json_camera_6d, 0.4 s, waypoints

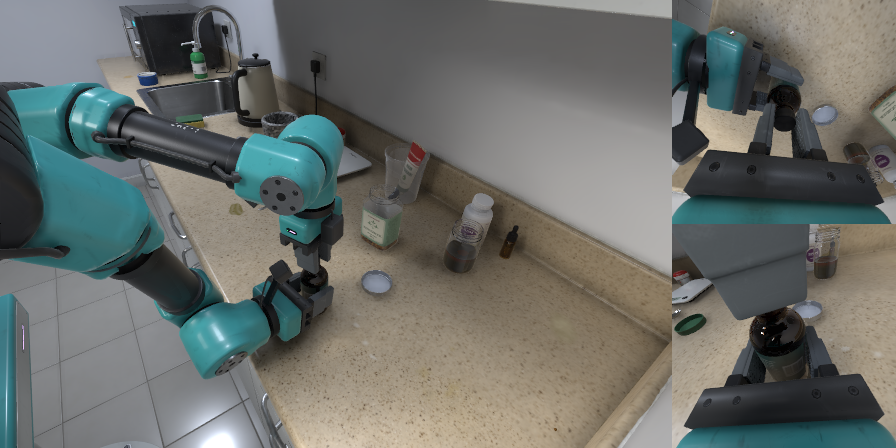R -37 116 623, 71 -29 64, 69 45 -57, 47. L -37 55 574, 0 79 61, 55 -50 66, 24. Camera 518, 2 -80 -61
{"right": {"position": [-0.037, 0.116, 0.623], "rotation": [0.115, -0.846, -0.521, 0.691, 0.445, -0.570], "gripper": 0.047}, "left": {"position": [-0.037, 0.055, 0.574], "rotation": [-0.833, -0.338, 0.437, 0.553, -0.505, 0.663], "gripper": 0.024}}

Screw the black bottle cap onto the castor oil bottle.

{"right": {"position": [-0.037, 0.116, 0.623], "rotation": [0.109, -0.848, -0.519, 0.691, 0.440, -0.573], "gripper": 0.037}, "left": {"position": [-0.037, 0.059, 0.577], "rotation": [-0.833, -0.343, 0.434, 0.553, -0.503, 0.664], "gripper": 0.001}}
